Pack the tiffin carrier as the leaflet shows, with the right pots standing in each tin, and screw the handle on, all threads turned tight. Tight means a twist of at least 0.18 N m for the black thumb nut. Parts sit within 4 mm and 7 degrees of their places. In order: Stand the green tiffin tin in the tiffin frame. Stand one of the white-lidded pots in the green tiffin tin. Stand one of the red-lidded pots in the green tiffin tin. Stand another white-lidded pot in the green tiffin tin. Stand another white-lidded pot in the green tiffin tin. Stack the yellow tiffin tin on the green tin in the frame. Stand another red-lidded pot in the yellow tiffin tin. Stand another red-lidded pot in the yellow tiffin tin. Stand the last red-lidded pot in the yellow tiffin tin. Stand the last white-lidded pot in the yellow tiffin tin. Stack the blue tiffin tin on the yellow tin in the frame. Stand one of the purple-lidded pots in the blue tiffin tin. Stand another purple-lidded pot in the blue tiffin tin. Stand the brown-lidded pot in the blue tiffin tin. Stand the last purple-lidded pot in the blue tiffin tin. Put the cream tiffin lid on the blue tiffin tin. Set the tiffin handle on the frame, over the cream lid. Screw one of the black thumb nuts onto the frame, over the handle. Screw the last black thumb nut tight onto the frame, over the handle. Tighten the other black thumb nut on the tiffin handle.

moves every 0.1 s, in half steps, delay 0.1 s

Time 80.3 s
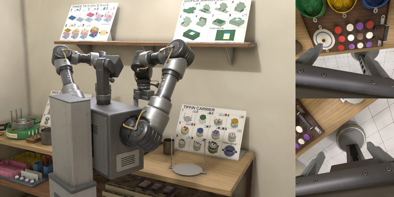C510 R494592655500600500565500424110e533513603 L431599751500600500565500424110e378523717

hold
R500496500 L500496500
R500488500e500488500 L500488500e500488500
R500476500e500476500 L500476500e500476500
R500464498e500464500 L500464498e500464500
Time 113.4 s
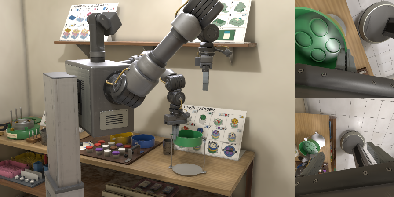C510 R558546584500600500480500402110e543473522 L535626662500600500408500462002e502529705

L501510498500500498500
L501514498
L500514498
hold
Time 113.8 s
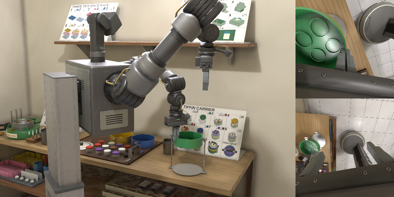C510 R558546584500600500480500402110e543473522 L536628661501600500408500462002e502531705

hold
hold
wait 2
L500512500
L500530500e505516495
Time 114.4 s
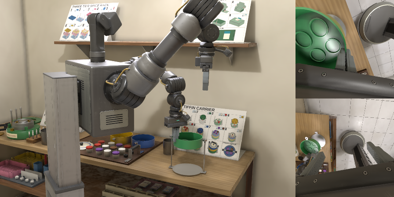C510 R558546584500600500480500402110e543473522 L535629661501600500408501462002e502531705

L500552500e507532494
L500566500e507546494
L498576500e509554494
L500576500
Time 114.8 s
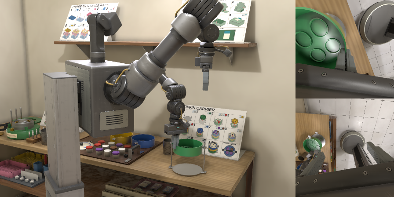C510 R558546584500600500480500402110e543473522 L535641661500600500408500462002e503538703

L500574500
L498576499
L500564500
L500550500
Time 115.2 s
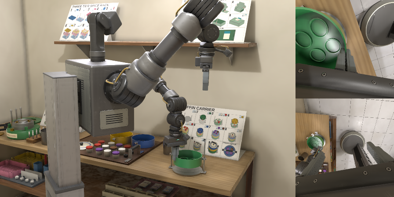C510 R558546584500600500480500402110e543472522 L535656661500600500408500462002e504550701

L500534500
L500522498
hold
hold
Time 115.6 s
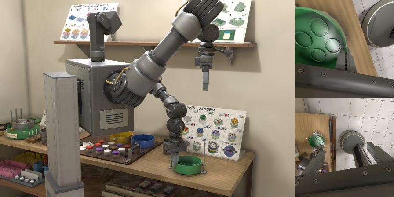C510 R558546584500600500480500402110e543472522 L535663661501600500408500462002e504556700

L500500502
hold
hold
L500502500500500500514
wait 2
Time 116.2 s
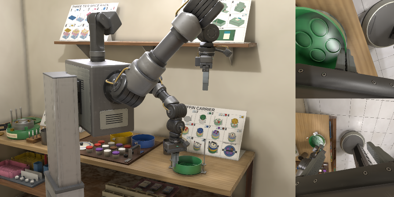C510 R558546584500600500480500402110e543472522 L535663661500600500408500462002e504556699

hold
hold
hold
L498490500
L498476500
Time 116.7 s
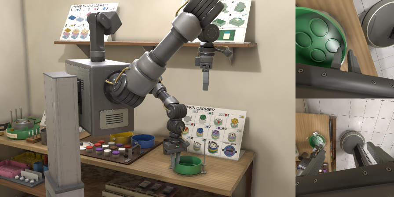C510 R558546584500600500480500402110e543472522 L536663661501600500408500462016e504557699

L499450502500500502500
L496420501e501434512
L483406506500500500505
L462406513
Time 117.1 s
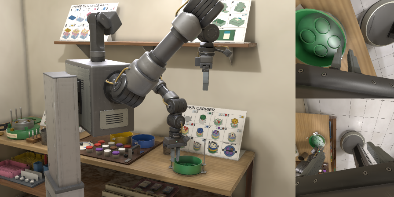C510 R558546584500600500480500402110e543472522 L535654661500600500408500462016e504549701

L436434526500498500505
L415470540
L404500553500498502504
L406510560e445498571
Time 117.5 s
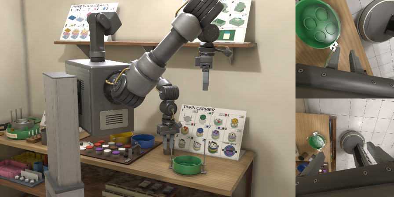C510 R558546584500600500480500402110e543473522 L524640666501600500408501461025e498539712

L410510568500498502505e439496571
L412508571
L415510574500498502504
L418508578
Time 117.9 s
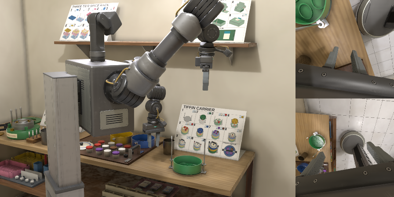C510 R558546584499600500480500402110e543473522 L505642679500600500408501460034e486539726

L417510580498498500504
L419510580
L419510580500498500504e376522566
L421508579
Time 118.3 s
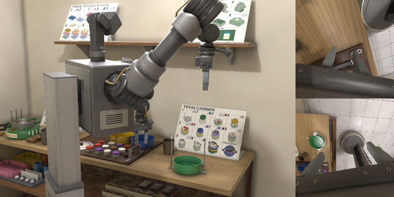C510 R558546584500600500480500402110e543473522 L488644696500600500409500459042e465541742

L421510579500498502505e365522546
L423510581e362520534
L424520576502496500504e369518522
L426530574
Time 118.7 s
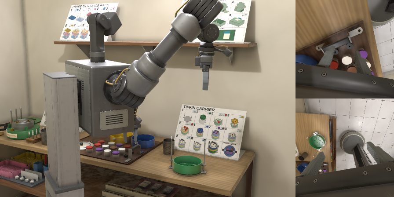C510 R558546584500600500480500402110e543473522 L473646712500600499409500458051e438545751

L444536555
L468540530
L490534511
L500520502
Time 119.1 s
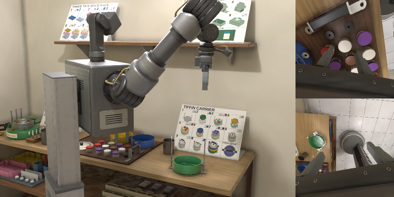C510 R558546584500600500480500402110e543473522 L461652723500600500410500457055e419549753

L502508500
hold
hold
hold
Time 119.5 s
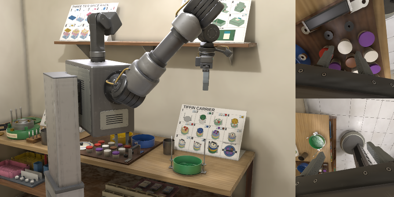C510 R558546584500600500480500402110e543473522 L461656724500600500410500457055e420550753

hold
L502508500
L500518500
L500530500
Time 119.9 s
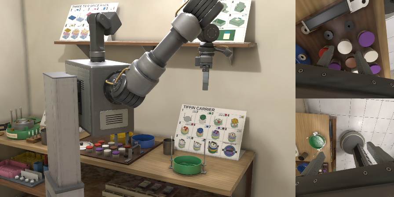C510 R558546584500600500480500402110e543473522 L461656724500600500410501457055e420551753

L500536500
L500534500498500500500
L498524500
L500512500500500500500
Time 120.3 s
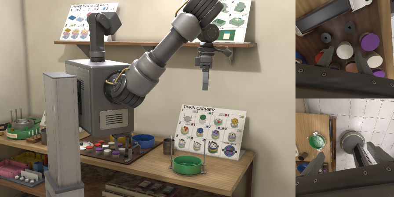C510 R558546584500600500480500402110e543473522 L461662724500600500410500457055e422554752

hold
hold
L500500500500500500460
L500500500500500500460
L500500500500500500460
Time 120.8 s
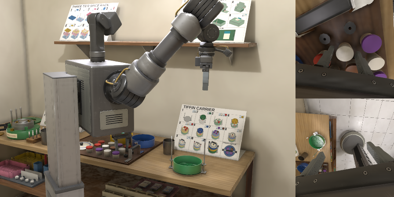C510 R558546584500600500480500402110e543473522 L461664724500600500410500457055e422555752

hold
L500498500500500500460
L500498500500500500490
L500496500500500500490
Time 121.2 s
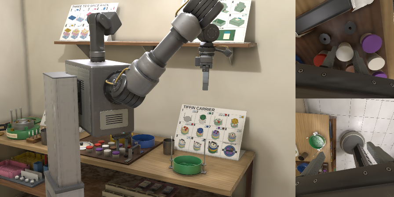C510 R558546584500600500480500402110e543473522 L461664724500600500410500457041e422555752

L500484498500500500490
L500464498
L506432499
L516408496500498500500
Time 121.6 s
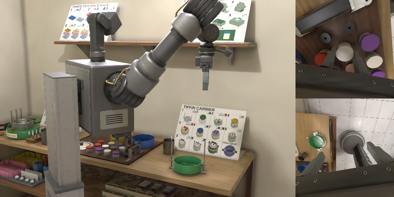C510 R558546584500600500480500402110e543473522 L461661724500600500410500457041e421554752

L544414487
L577436477500496502500
L603462468500494502500
L613482466500494502500
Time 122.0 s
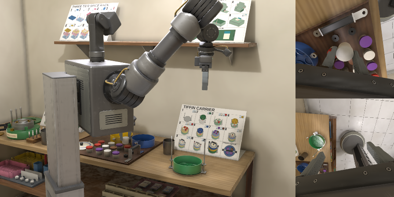C510 R557546584500600500480500402110e543473522 L469645721500600500411500455041e426546753

L613490466500494500500e619490475
L609490467
L611488466500496498500
L613490466500494498500
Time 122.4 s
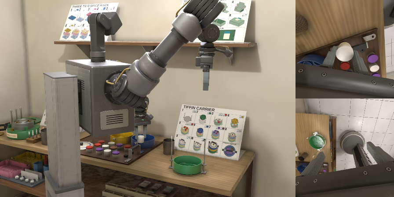C510 R558546584500600500480500402110e543473522 L492642714499600500412500452041e450544748

L611490466500494500500
L612490462500494500500
L609490459e590496441
L607490451501496498500e591494434
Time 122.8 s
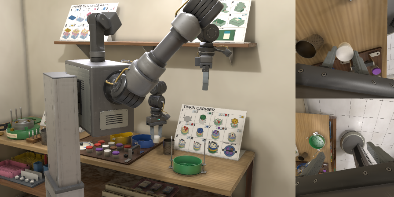C510 R558546584500600500480500402110e543473522 L514640707499600500414499448041e470544738

L602490444501494498500e583496428
L595490435500494498500e581500426
L586490423500494500500e579502419
L576494415e572504414
